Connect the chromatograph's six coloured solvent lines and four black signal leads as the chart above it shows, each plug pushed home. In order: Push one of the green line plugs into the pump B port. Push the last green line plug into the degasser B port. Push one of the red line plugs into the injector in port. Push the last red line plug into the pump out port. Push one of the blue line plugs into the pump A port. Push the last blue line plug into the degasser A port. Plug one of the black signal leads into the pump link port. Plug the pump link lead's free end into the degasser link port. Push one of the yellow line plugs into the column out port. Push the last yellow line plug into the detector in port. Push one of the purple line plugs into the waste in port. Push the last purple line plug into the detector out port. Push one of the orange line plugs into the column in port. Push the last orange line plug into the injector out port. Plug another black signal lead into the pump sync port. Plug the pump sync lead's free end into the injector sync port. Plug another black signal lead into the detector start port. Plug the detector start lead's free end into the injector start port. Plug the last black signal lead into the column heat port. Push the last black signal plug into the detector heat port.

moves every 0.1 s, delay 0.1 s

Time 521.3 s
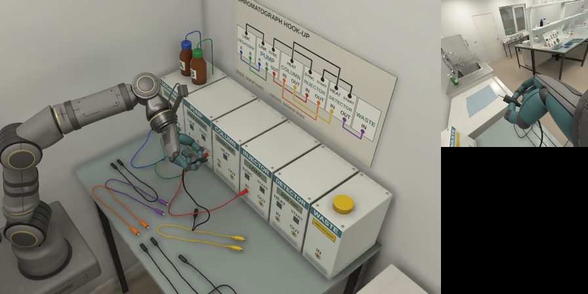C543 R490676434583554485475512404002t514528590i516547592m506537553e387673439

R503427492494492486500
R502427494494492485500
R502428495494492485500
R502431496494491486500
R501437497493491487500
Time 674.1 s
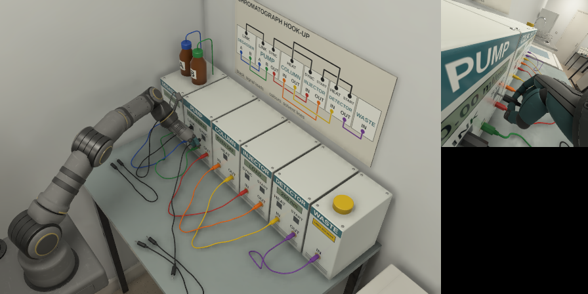C543 R478760535536590525558500418003t515528590i515548592m505537553e415704472

R503500501
R502500501
hold
hold
hold
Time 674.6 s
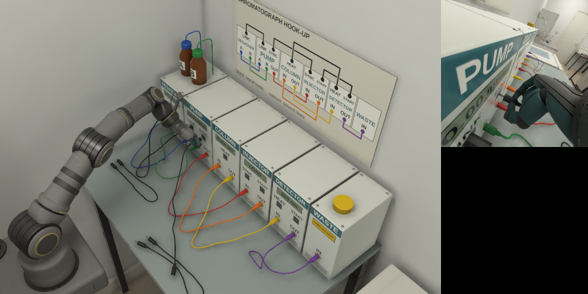C543 R478760536536590525558500418003t515528590i515548592m505537553e415705473

hold
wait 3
R501499499502498498500t502508497i502492496
R501500499504497495500t502509496i502491495
R501500499505497494500
R501500500505497495500t502511495i502489493
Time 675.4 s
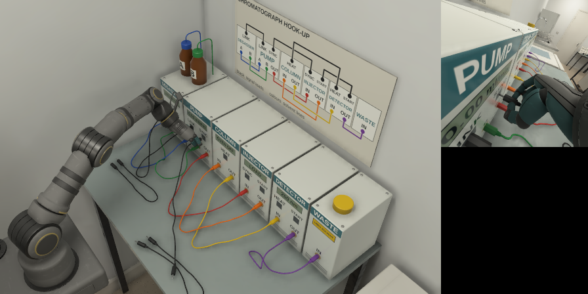C543 R479760536538588528559500419002t515528590i516548592m505537553e415703471

R502500500t501509496i501490494
R502500500i502491495
R503500501t501510495i502490494
R504499503t502512494i503488493
R505500504t502514493i502486492
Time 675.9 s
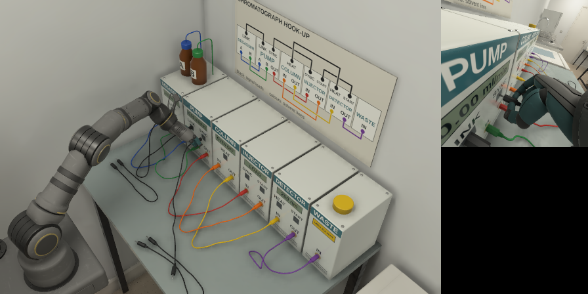C543 R479760536540586532561501421002t515528590i515548591m505537553e415701470

R505500505t503516492i504485490
R506500505t503518490i504483488
R505500505t503519489i504481487
R506500505
R507500506
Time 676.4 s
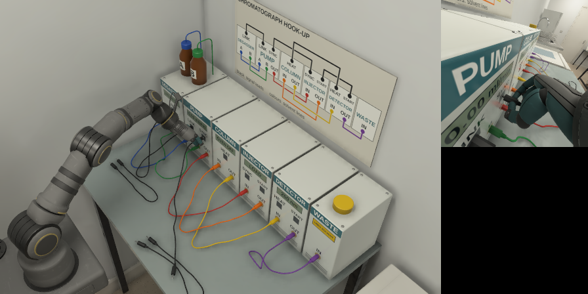C543 R480760537540586532561501420001t514529590i515548592m505537553e415703472

R507500506
R508500506
hold
hold
R503499502
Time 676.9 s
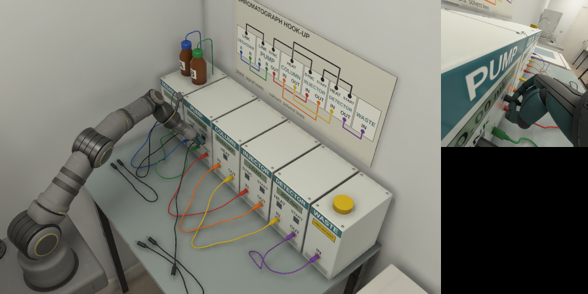C543 R481760538540586531560501420001t513530590i515548592m505537553e415705472

R501499500
R500499498
R499500497
hold
hold
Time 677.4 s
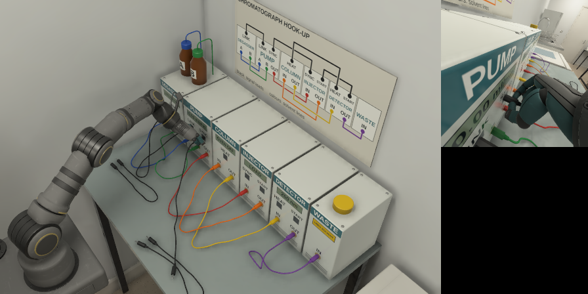C543 R481760538540586532561501421001t514529590i515548592m505537553e415703472

R500499499t504517490i504483487
R500499499t503513493i503486491m500501499
Rt502508496i502490494
Ri502491494
hold
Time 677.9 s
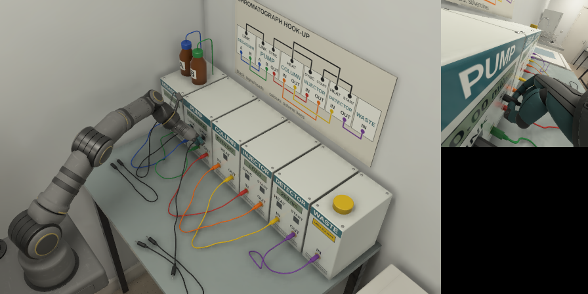C543 R481760538540586532561501421002t515528590i515548592m505538552e415703471

Rm500500501
hold
Rt501505498i501494497
R500499499499500501500t500501500i500499500m500500499
R500499499498500503500t500499500i500501500m500500499
R500499500497500504500t500498500i499501500
R500499499497500504500t500498499i500502499
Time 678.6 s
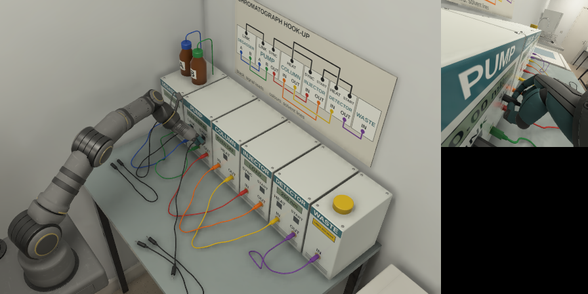C543 R481760538539587531561501421005t515527591i516550592m505538552e416704472

R499498499497500503500t500497500i500502499
R497496497498500503500t499495500i499507499m500499504
R495492495498500503500t499497501m500498506
R494491494i498504500m500500506
Ri499501500m500500505
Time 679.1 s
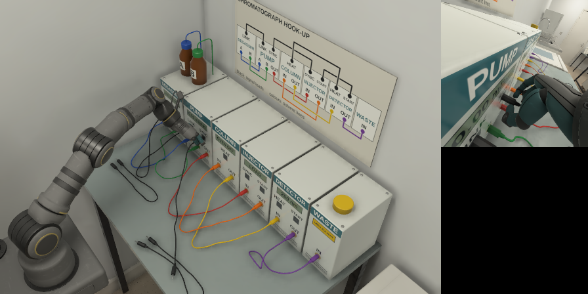C543 R480758537535589528561501421012t515522591i515556591m505537556e416704472

Rm500500505
hold
hold
R496498496m500500501
R491496491499500500500m500500501
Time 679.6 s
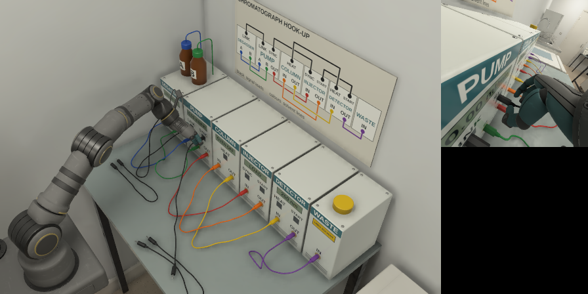C543 R479757536534590527561501421012t514522591i514556591m505537562e415703471

R483494482499502501500
R477493472499505501500
R472492458500512501500
R470492445500518501500
R472493435501524501500
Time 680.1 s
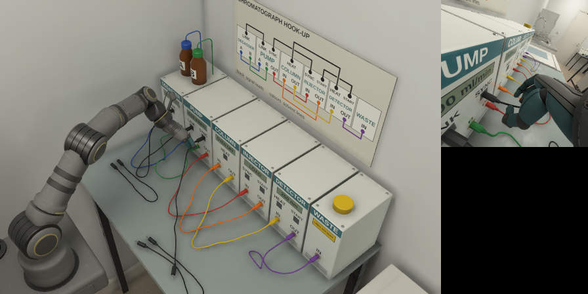C543 R471755527536590525556501417012t514522591i514556591m505537562e412692463

R477495429501528501500
R482497426501531500500
R487498425501532500500
R491500424502533500500
R495501424503534500500
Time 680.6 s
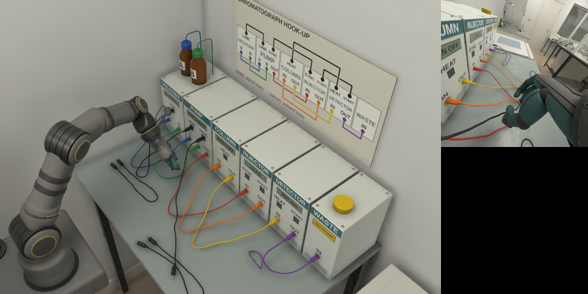C543 R464754500543590512523503403012t514522591i514556591m505537562e407682452

R497503423503536500500
R498505424502537500500
R499509424502539500500
R499513426501539500500
R500519428501540501500
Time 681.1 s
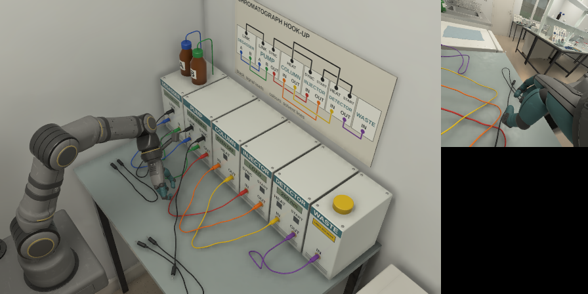C543 R464756470545589495476507403012t514522591i514556591m505537562e404678443

R500527431499540503500
R500538439498540505500
R500548449496539507500
R500551461496539506500
R501549472496538503500
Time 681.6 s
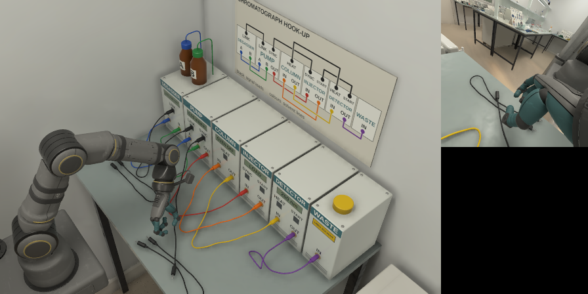C543 R464768446532591472430503428012t514522591i514556591m505537562e415683442

R501542480496535500500
R500534487496530498500
R500525492496522498500e522520497
R500517496498515498500e515514495
Re509508494
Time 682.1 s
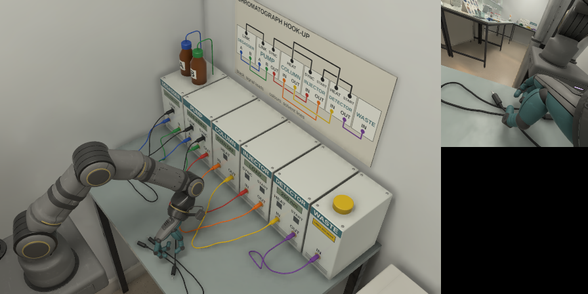C543 R463783439517589457407500463012t514522591i514556591m505537562e427693442

hold
hold
hold
R500500500
hold
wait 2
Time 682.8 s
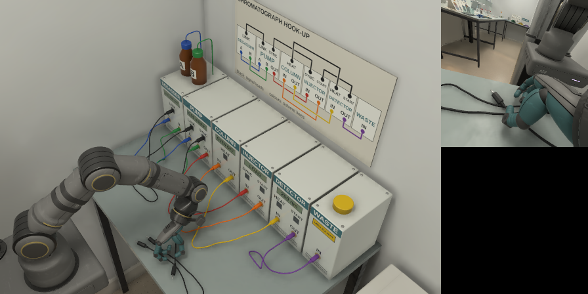C543 R463784438516589456406501467012t514522591i514556591m505537562e428694442

R505500491499500500500
R508502481
R508504473499501500500
R504507470500503500500
R501509475500505500500
R499510482500506500500e507505490
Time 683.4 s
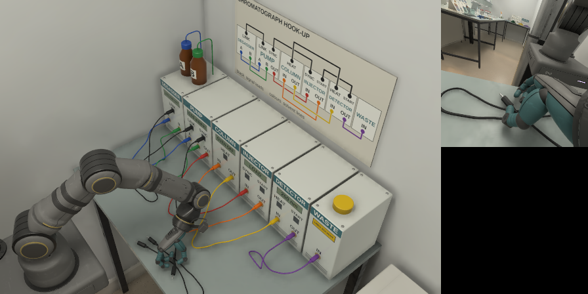C543 R465786431515588455405500469012t514522591i514556591m505537562e429694439

R500510491500506500500e509507491
R500509498500506500500e509508491
R501506503500506500500e508508493
R501503507500506500500e507508494
R501503510500505500500t499500500e506507496
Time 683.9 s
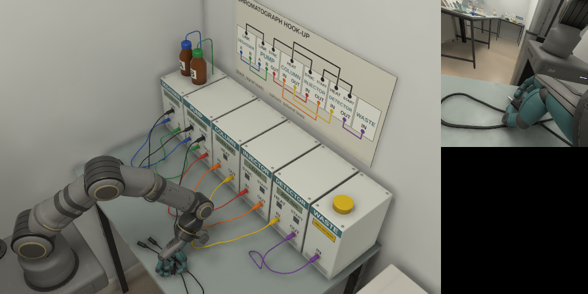C543 R465789428511588454403500476012t515523591i514556591m505537562e432697436

R501502511e505506497
R501502510t497499500
hold
R501501505
Rt496498501
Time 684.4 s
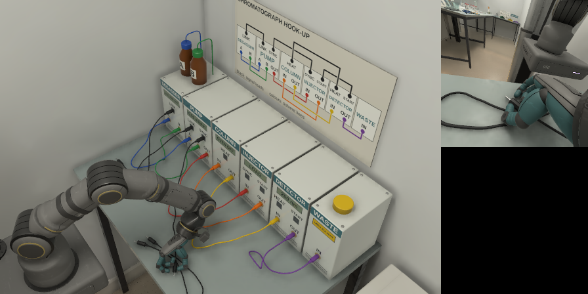C543 R465789431510588454402501480011t516524590i514556591m505537562e433698435

hold
Rt495498501
hold
Rt495497501
R500502501
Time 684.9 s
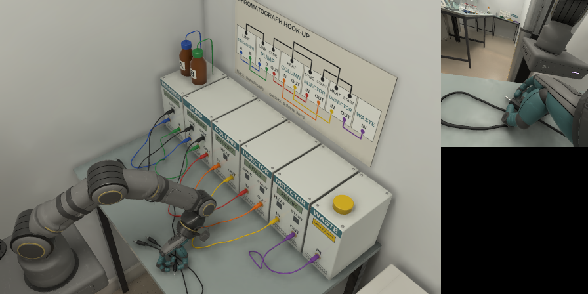C543 R465789431510588454402501480011t515523590i514556591m505537562e433698435

Rt496497502
hold
hold
hold
hold
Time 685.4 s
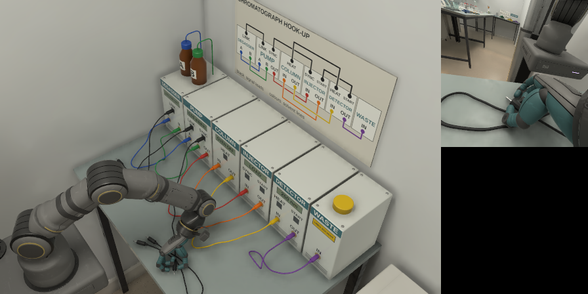C543 R465789431510588454402501480012t514523590i514556591m505537562e433698435

R501499501
R501497502
R501497508
R502498513e503504501
R501501513e505506499
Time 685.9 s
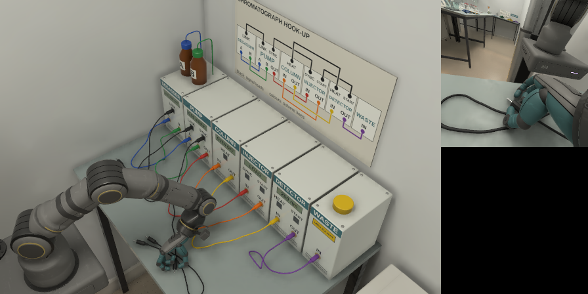C543 R466788433510588454402501480013t512521591i514556591m505537562e433698435

R501503508e506507496
R501504504t500499500
Rt500500499
hold
R500503500t499500500
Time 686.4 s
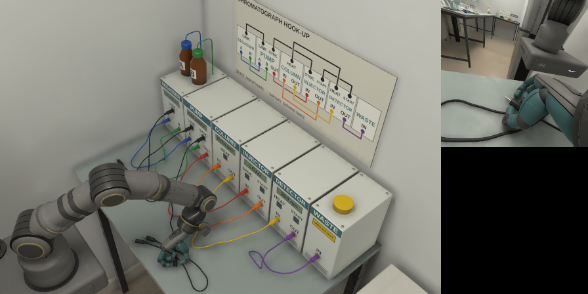C543 R466789435510588454402501480013t514522590i514556591m505537562e434699434

Rt499500501
R500502500500500501500
hold
Rt499501500
hold
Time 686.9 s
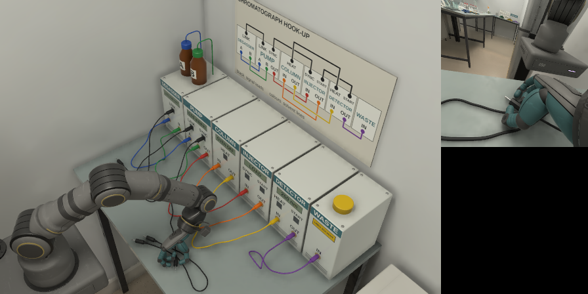C543 R466789435510588454402501480012t515522590i514556591m505537562e435700434

R500501499
R500497499
R500492499
R500487499
R500485501
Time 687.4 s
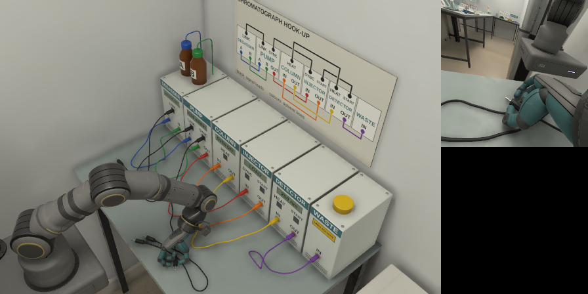C543 R466787435509588454402500480012t514522590i514556591m505537562e434699434

R499485504t501500500
R499488510
R499493519500501500500
R499498527500502500500
R499503528
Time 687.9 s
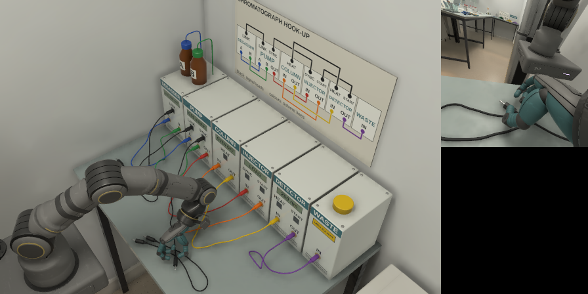C543 R465783440509588454402500481012t514523590i514556591m505537562e433698436

R499505523
hold
R500502507
hold
R500500501
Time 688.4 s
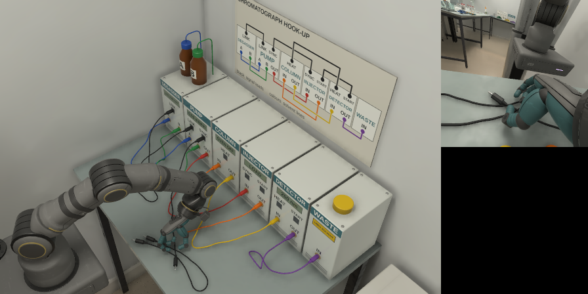C543 R465785446509588454402500482012t514523590i514556591m505537562e434700438

hold
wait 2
R500500499500501500500
R501501496500502500500
R502504493500504500500
R503506489500506500500
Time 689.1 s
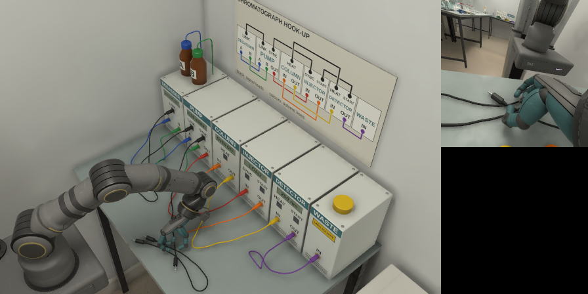C543 R465785445508588454401500483012t514523590i514556591m505537562e434700438

R503509487500508500500e506506489
R502510486500508500500e507508486
R502510487500508500500e507508485
R501509490500507500500e506508487
R501506493e505506489
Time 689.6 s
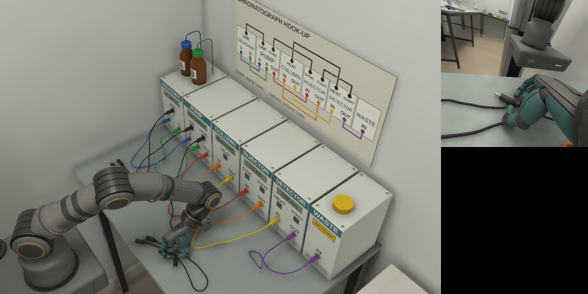C543 R466788440503588453400500493012t514523590i514556591m505537562e437703433

R500504496500503500500
hold
hold
hold
Rt500502501i500498501
Rt500504501i500495501
